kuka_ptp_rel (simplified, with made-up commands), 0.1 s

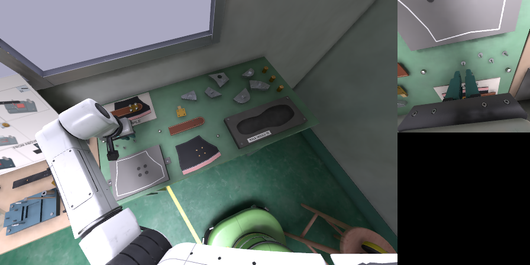R joints -82 57 73 73 -57 -83 15, 787 358 52, 21 0 -98, 0 100 0, 13. Torso joints 455. Base. Head -22 67. Camera 496 173 551, 36 -15 -92, -38 -93 0

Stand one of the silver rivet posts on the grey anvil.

PTP_REL {A1 0.02, A2 0.18, A3 0.93, A4 -0.71, A5 -0.45, A6 1.06, A7 0.09}
